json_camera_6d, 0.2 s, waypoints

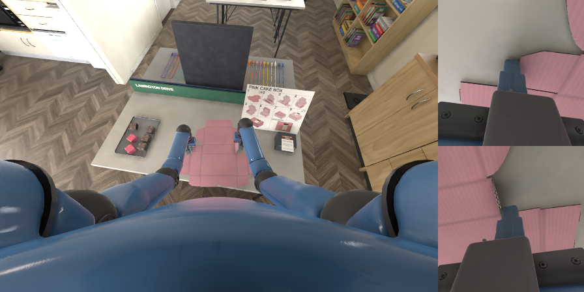R 138 -8 958, 1 45 89, 100 -1 -1, 0. L -198 19 1009, -1 46 89, 100 0 1, 0. Base. Head 0 63. Camera 919, 0 -45 -89
{"right": {"position": [0.138, -0.008, 0.958], "rotation": [-0.005, -0.891, 0.453, 1.000, -0.008, -0.005], "gripper": 0.000}, "left": {"position": [-0.198, 0.019, 1.009], "rotation": [-0.007, -0.889, 0.457, 1.000, -0.003, 0.011], "gripper": 0.000}, "base": [0.000, 0.000, 0.000], "head": [0.000, 1.100]}

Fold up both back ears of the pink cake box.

{"right": {"position": [0.103, -0.005, 0.965], "rotation": [-0.006, -0.891, 0.455, 1.000, -0.006, 0.002], "gripper": 0.000}, "left": {"position": [-0.196, 0.020, 1.011], "rotation": [-0.006, -0.889, 0.458, 1.000, -0.005, 0.004], "gripper": 0.000}, "base": [0.000, 0.000, 0.000], "head": [0.001, 1.099]}
